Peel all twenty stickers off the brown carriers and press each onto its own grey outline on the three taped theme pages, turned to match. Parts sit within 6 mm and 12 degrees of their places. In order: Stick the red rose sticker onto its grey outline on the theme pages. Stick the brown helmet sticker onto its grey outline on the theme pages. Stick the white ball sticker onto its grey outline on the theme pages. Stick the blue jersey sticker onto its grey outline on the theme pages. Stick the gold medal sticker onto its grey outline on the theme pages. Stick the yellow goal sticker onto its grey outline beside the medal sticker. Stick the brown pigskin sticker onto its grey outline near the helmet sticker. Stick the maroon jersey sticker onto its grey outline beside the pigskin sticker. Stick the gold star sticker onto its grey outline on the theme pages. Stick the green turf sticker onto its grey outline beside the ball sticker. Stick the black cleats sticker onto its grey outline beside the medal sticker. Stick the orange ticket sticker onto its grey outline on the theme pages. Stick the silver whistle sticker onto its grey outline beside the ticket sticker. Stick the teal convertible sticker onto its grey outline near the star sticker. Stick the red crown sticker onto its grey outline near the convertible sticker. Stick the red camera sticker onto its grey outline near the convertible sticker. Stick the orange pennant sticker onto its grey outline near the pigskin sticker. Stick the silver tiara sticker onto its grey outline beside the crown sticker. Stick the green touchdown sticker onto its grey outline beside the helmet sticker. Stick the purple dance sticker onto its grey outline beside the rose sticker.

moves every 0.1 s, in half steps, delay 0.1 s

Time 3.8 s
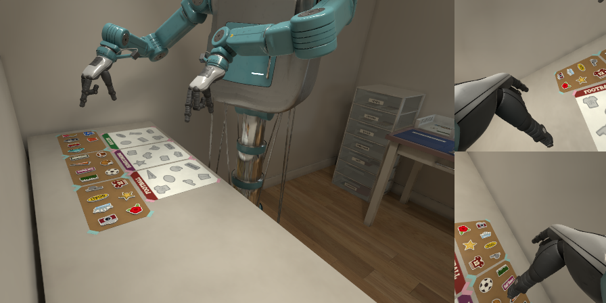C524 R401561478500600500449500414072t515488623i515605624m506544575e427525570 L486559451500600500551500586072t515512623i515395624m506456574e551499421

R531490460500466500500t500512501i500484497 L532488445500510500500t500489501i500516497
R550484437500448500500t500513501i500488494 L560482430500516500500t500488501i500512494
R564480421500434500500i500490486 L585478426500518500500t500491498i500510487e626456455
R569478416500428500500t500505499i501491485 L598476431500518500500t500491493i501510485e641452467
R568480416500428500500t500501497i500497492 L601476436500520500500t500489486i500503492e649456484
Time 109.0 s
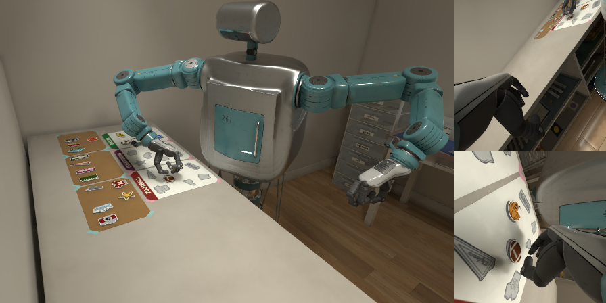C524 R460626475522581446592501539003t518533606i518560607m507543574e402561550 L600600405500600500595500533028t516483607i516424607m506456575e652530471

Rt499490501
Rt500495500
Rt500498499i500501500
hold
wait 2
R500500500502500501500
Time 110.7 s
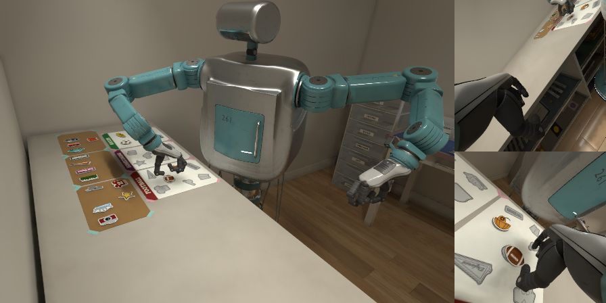C524 R460626475502600495592500539025t516519606i516575607m507544574e402564524 L600600405500600500595500533028t516483607i516424607m506456575e652530471

hold
R500500500502500501500
hold
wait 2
R500502500500502500500
R498504499
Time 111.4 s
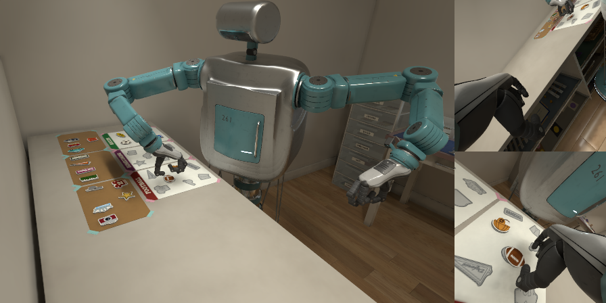C524 R460626475500600500592500539025t516519606i516575607m507544574e403564521 L600600405500600500594500533028t516483607i516424607m506456575e652530471

R497506501500504500500
R497506501
R500506500
R500504500500502500500
R500502500
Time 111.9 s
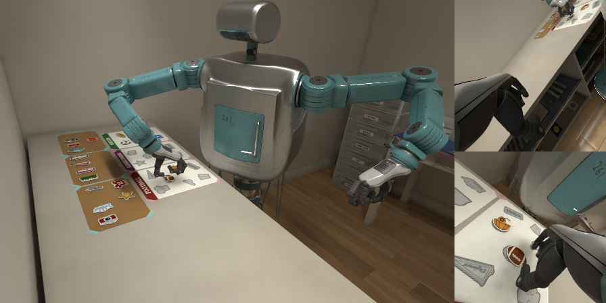C524 R459628475500600500593500537025t516519606i516575607m507544574e403565521 L600600405500600500594500533028t516483607i516424607m506456575e652530471

hold
hold
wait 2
R500512500
R500522500e501502496
R500524500
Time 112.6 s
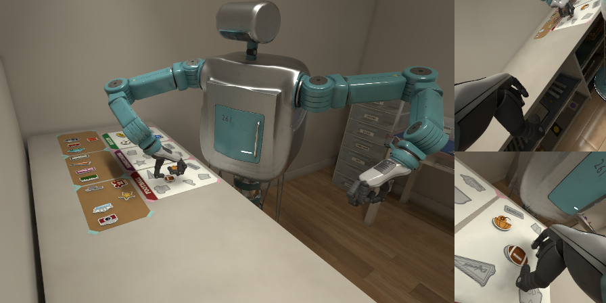C524 R459630475500600500593500536025t516519606i516575607m507544574e403565521 L600600405500600500594500533028t516483607i516424607m506456575e652530471

R500520500
R501516503
R499512502
R500508500
hold
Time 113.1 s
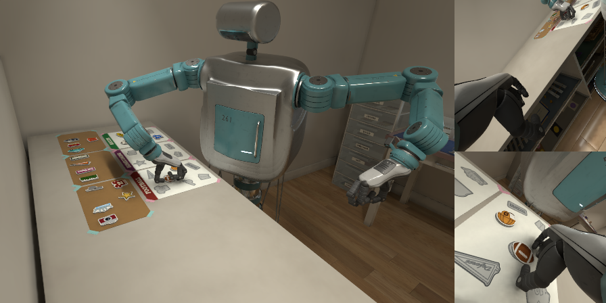C524 R459634475500600500593500536025t516519606i516575607m507544574e404566521 L600600405500600500594500533028t516483607i516424607m506456575e652530471

hold
Rt500502500i500498501
Rt501508500i501492501
Rt501511500i501489501
Ri501488500
Rt499497499i500497500
Rt500504497i501494496m500500498
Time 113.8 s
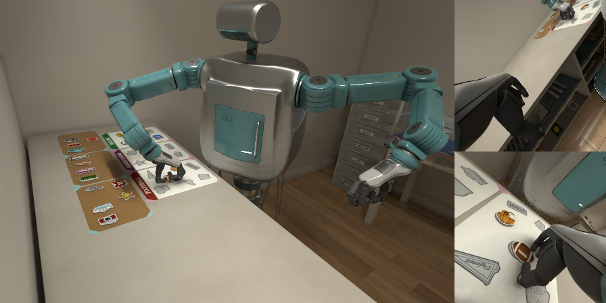C524 R459634475500600500593500536017t517523607i517567608m507544574e404567521 L600600405500600500594500533028t516483607i516424607m506456575e652530471

Rt501513494i502487492m500500497
Rt502520493i503483491m500500497
Rm500500497
Rt503521491i504479489m500500497
R499502504m500500497
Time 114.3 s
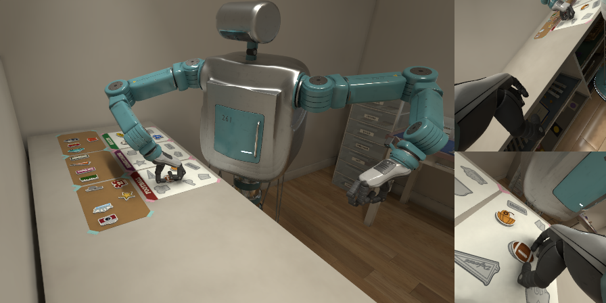C524 R459634475500600500593500536016t516524607i517567607m507544571e404567521 L600600405500600500595500533028t516483607i516424607m506456575e652530471

R499500504t503521491m500500497
R495500507498498499500
R494498511483498494500i501479488m500500497
R494498513470500489500
R494498513463500485500t504521490m500500497
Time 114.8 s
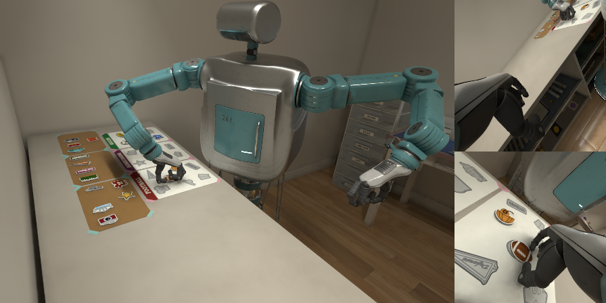C524 R460634474502600494593500536015t516525607i520567608m507544567e403566523 L600600404500600501594500533028t516483607i516424607m506456575e652530471

R494498513461498484500
R494498513461498484500
R494498513460498486500m500501499
R494498513460498486500
R494498511465498486500
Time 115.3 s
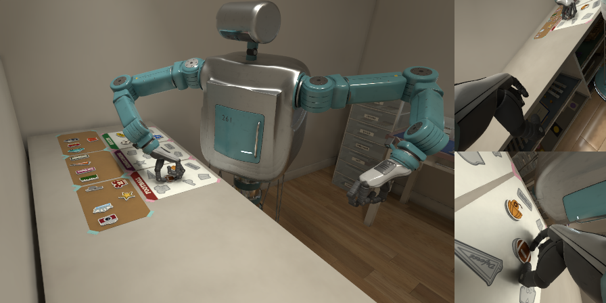C524 R460633474515590460593500536015t515525608i520566608m507544564e402565542 L600600404500600501594500533028t516483607i516424607m506456575e652530471

R494496511478500490500
hold
R495494507
R495492507t506521489
hold
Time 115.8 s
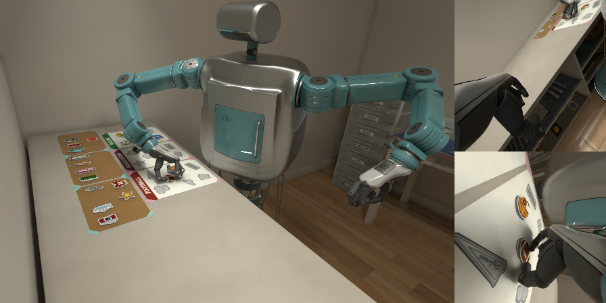C524 R460632474522581445593500536015t515525608i520566608m507545563e403564549 L600600404500600501594500533028t516483607i516424607m506456575e652530471

R495492507
R495490509
hold
R495488509t503521488
R495484509
R495480507
R495480507
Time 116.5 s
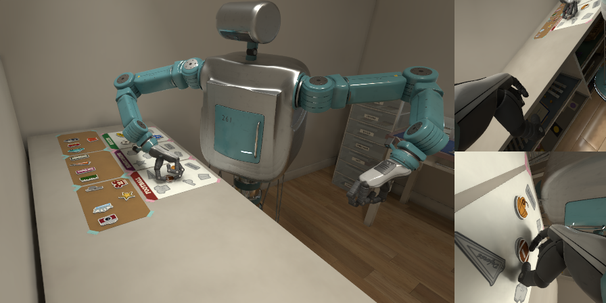C524 R460631474522581445593500537015t515526608i520566609m507545563e403564549 L600600404500600501594500533028t516483607i516424607m506456575e652530471

R495484502t502509497i501489496
R500482500500496500500
R503484499500488500500t500493505i498506506m500499511
Rt500496504
Rt500496502i499507504
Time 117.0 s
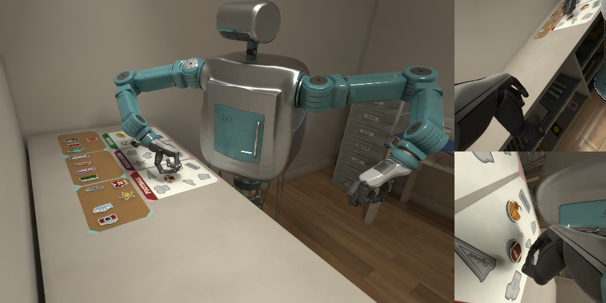C524 R460626475524581446592500540000t518540603i520552604m507544565e402562550 L600600405500600500595500533028t516483607i516424607m506456575e652530471

Rt500499502i499503502
Rt500493502i499507501
Rt499489502i498512500
Rt499484500i498515500
Rt499489500
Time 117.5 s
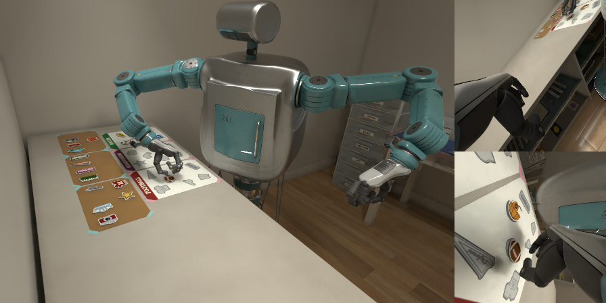C524 R460626475524581446591500541012t517528608i517567608m507544574e402562550 L600600405500600500595500533028t516483607i516424607m506456575e652530471

Rt499493500
Rt500498499
Rt500499499
hold
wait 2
R500500500506500502500
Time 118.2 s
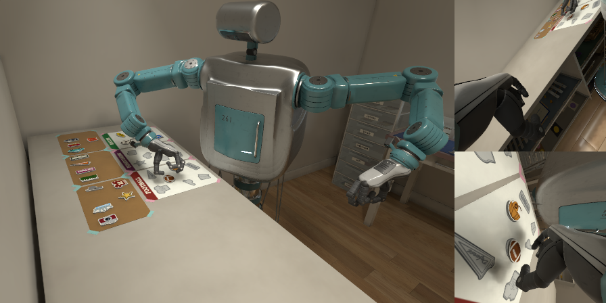C524 R460626475524581446591500541025t517519606i516574608m507544574e402562550 L600600405500600500594500533028t516483607i516424607m506456575e652530471

R501498498514500507500
R502498494527500514500
R503496492538500518500
R503496492544500520500
R503498492544500520500
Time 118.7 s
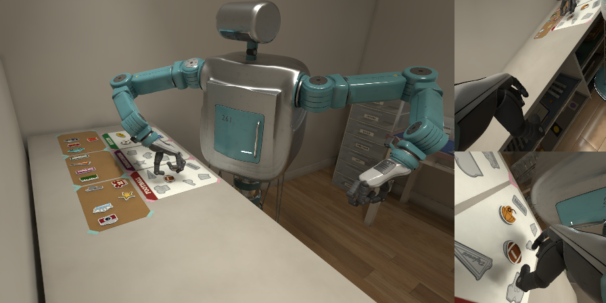C524 R460626475515593466591500541025t517519606i516574608m507544574e401563541 L600600405500600500594500533028t516483607i516424607m506456575e652530471

R502498494542500519500
R504498495535500516500
R503498497525500513500
R501500498516500508500
R501500498509500503500
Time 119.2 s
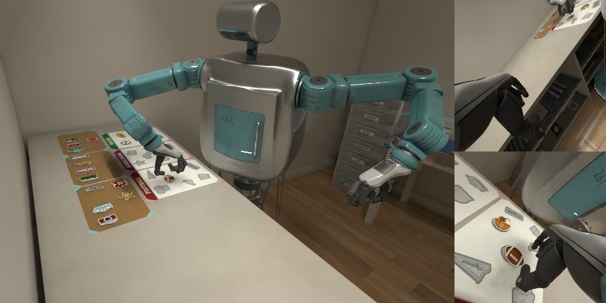C524 R460626475501600497591500541025t517519606i516574608m507544574e403565523 L600600405500600500595500533028t516483607i516424607m506456575e652530471

hold
hold
hold
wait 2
R500504500500502500500
R499506502500504500500
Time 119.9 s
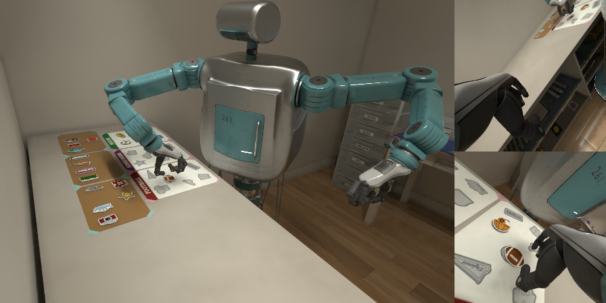C524 R460626474500600500591500541025t517519606i516574608m507544574e403565520 L600600405500600500594500533028t516483607i516424607m506456575e652530471

R497508501500506500500
R497508501500506500500
R499508502
R500506500500502500500
hold
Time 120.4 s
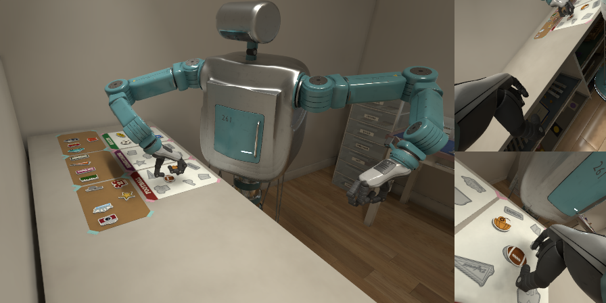C524 R460628475500600500593500537025t517519606i516574608m507544574e403566522 L600600405500600500594500533028t516483607i516424607m506456575e652530471

R500500500
hold
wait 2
R500510500
R499520502e502502494
R499524502
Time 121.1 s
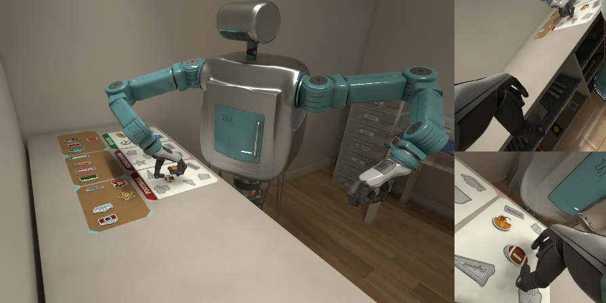C524 R459630475500600500593500537025t517519606i516574608m507544574e403567522 L600600405500600500594500533028t516483607i516424607m506456575e652530471

R500520500
R502516501
R500512500
hold
hold
